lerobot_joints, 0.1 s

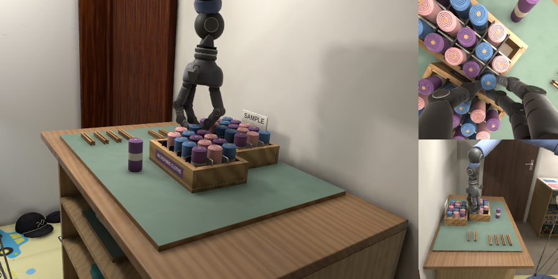R joints 104 17 -119 101 -65 12 33, 726 -8 106, -5 -1 -100, -76 65 4, 16, tips 0 -24 176, 15 25 178, -15 4 177. Torso joints 717. Base. Camera 479 -918 339, 29 92 -28, 96 -28 8
{"j1.pos": 104.3, "j2.pos": 17.1, "j3.pos": -118.6, "j4.pos": 100.9, "j5.pos": -64.8, "j6.pos": 11.7, "j7.pos": 32.9, "grip.pos": 11, "thumb_x.pos": 0.0, "thumb_y.pos": -24.3, "thumb_z.pos": 175.9, "index_x.pos": 15.2, "index_y.pos": 24.8, "index_z.pos": 178.5, "middle_x.pos": -15.2, "middle_y.pos": 4.1, "middle_z.pos": 176.8, "t1.pos": 717.4, "forward.pos": 0.0, "left.pos": 0.0, "turn_left.pos": 0.0}

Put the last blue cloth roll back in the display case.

{"j1.pos": 103.9, "j2.pos": 17.1, "j3.pos": -118.7, "j4.pos": 100.7, "j5.pos": -64.6, "j6.pos": 11.3, "j7.pos": 32.8, "grip.pos": 1, "thumb_x.pos": 0.0, "thumb_y.pos": -18.4, "thumb_z.pos": 174.0, "index_x.pos": 15.2, "index_y.pos": 16.4, "index_z.pos": 176.2, "middle_x.pos": -15.2, "middle_y.pos": 2.8, "middle_z.pos": 176.4, "t1.pos": 717.4, "forward.pos": 0.0, "left.pos": 0.0, "turn_left.pos": 0.0}
